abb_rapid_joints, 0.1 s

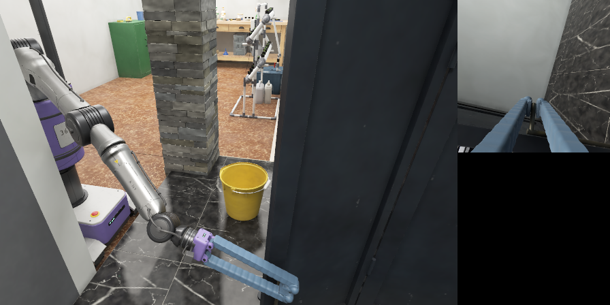R joints 29 102 27 -50 -29 -63, 1220 -479 508, 95 -10 -30, -31 -17 -93, 10. Torso joints 10. Camera 1155 -990 1240, -19 85 -50, 98 21 0
MoveAbsJ [28.7,101.9,26.8,-49.6,-29.1,-63.2], vmax, fine, tool0;
g_MoveTo 10.4;
Set_torso [9.8];

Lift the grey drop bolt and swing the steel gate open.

MoveAbsJ [28.8,101.6,27.2,-49.6,-29.2,-63.3], vmax, fine, tool0;
g_MoveTo 47.6;
